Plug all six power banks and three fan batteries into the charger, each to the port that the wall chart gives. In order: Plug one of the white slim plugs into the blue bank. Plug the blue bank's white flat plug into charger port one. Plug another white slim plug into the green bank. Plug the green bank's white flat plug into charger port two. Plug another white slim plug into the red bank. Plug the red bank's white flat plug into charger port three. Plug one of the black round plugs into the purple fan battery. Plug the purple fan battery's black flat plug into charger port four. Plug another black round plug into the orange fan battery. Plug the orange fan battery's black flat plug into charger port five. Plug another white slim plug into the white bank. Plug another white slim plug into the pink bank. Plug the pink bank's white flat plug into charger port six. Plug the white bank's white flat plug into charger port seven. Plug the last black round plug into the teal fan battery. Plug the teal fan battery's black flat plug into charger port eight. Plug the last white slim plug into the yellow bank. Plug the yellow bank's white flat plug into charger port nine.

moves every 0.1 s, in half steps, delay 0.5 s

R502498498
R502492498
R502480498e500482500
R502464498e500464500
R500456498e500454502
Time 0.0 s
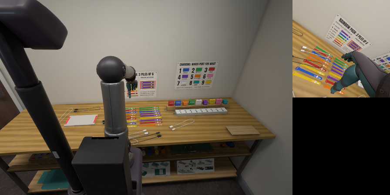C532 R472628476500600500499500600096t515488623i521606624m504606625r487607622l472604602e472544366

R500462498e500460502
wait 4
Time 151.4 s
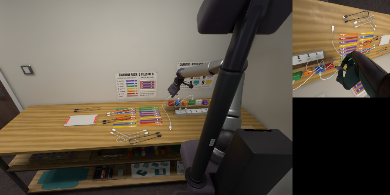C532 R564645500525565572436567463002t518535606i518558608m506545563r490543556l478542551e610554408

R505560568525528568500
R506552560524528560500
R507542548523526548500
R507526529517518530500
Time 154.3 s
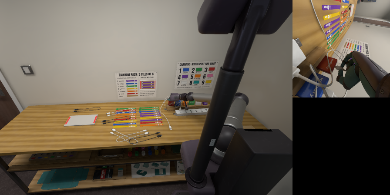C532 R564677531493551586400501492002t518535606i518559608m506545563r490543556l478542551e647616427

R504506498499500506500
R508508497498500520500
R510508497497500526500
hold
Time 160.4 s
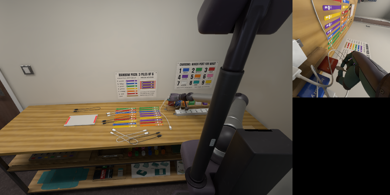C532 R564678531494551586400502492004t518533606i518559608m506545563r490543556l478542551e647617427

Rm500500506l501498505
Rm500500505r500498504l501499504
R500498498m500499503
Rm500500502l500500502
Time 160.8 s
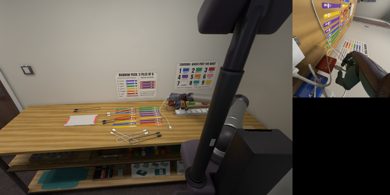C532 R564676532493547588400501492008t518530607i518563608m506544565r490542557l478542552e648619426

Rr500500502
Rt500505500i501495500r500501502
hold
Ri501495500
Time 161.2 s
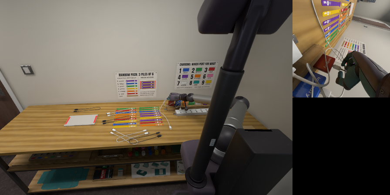C532 R564675532493544590400500492008t517530606i518564608m506543572r490540563l479539558e649622425

Ri500495500
Rt500501500i500497500
Rt500500499i500497498
Rt501506496i502493495m500500498r500500497l501500498
Rt502511493i503489492m500500497
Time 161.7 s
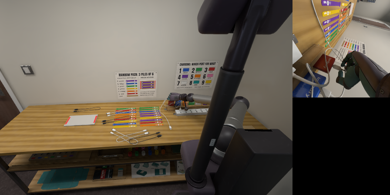C532 R564675532493544590400500492003t517533606i518560608m506543574r490540566l478539559e649622425

Rt502512493i503488493m500500497r500500497l501500497
Rt501512494i500488494m500500497r500500497
R502502498t502514493i499486492m500500497r500500497l501500498
Rt502510495i502490495m500500497r500500497l500500498
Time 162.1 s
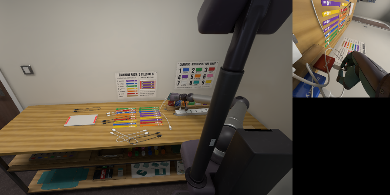C532 R564675532493544590400500492001t517534606i518557608m506543574r490540566l478539559e649622425

Rt502509495i502491495m500500497r500500497l500500498
R502506498t502511494i502490494m500500497l500500498
R502512498t502513493i502488493m500500497r500501497l500501498
R502516498t502514492i501486491m500500497l500501498
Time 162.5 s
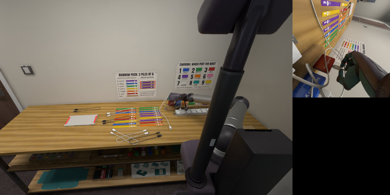C532 R564675532493544590400500492001t517534606i519557608m506543570r490540562l479539556e649622425

R504520498t503516491i501484490m500501498
R502522498t504518489i503483488r500501499l500501499
R502524498t505519489i503482488m500501499l500501499
R502526496r499501499
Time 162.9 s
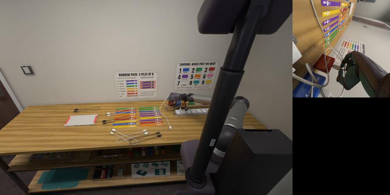C532 R564674532493544590400500492001t518534606i520557608m506544566r490540559l479539554e649622425

R500522496r499501499
R500512496
R498502496
R498500498
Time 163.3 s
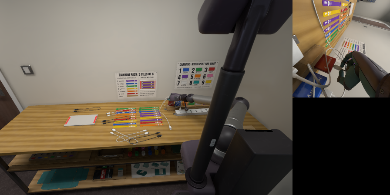C532 R564675532493543590400500492001t515535606i519557608m506544563r490541557l478541552e650623425

hold
hold
hold
Rt505518489i504482487r500501500
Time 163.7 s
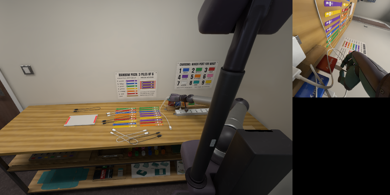C532 R564677532493543590400500492001t514535606i518557609m506545563r490542556l478541551e650625425

hold
R500498498
hold
hold
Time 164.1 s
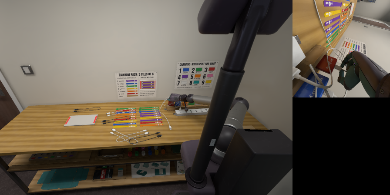C532 R564677532493544590400500492001t514535606i518557609m506545563r490542556l478541551e649624425

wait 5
Ri504482488
Rt502509496i501491495
Rt500499500i501500500
Rt500497500i500502500
Rt500495500i500505500
Rt501491500i499512499m500499503r500499502l500499501
Rt502492500i499510499m500499507r500497504l501497503
Rt502497500i499506499m500498507r500498506l501498505
Ri499501500m500500506r500499504
Rt501501500m500500505
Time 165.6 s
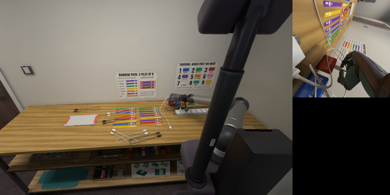C532 R564676532493544590400500492003t514533606i519558609m506545563r490543556l478541551e650623425

Ri500499500r500500502l500500502
R501496492r500500502
R502492480r500500502l500500502
R502482464494502499500r500500502l501500502
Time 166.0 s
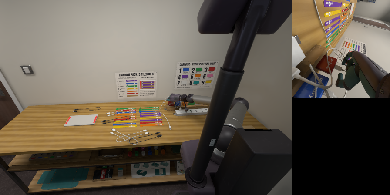C532 R564677532493544590400500492016t516525606i518569608m506543569r490540560l479539554e650624425

R501472450486502499500r500500502
R499462432470504497500
R497456416451504497500
R497456410437506496500
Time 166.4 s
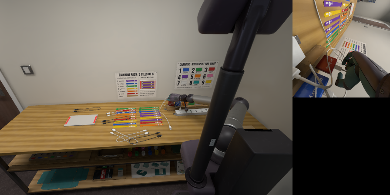C532 R564676532493544590400500492015t517526606i517568608m506543574r490540563l478539557e650624425

R497464412429506495500
R494472420425508496500
R494478426423508496500
R493488428423508498500
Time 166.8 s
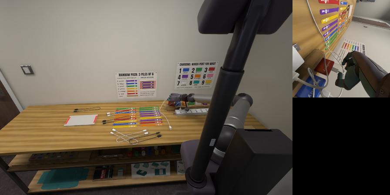C532 R564673525493550587400500493015t517526606i517568608m506543574r490540566l479539559e651612423

R493498430423506498500
R493512430423506498500
R493526432424506500500
R493540432424506500500
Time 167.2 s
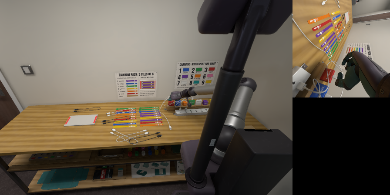C532 R563669510497577564400500495015t517526606i517568608m506543574r490540566l479539559e641585420

R493550432424506500500
R495558432426506502500
R495562432426506502500
R495558436432506501500
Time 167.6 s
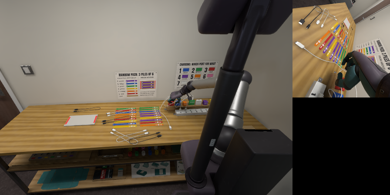C532 R562669498499596528400500499015t517526606i517568608m506543574r490540566l479539559e632577421

R494550446440504502500
R496536460458504502500
hold
hold
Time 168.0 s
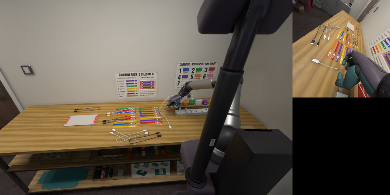C532 R561676486499599486400500503015t517526606i517568608m506543574r490540566l479539559e626583428

R501502494496500500500
hold
hold
hold
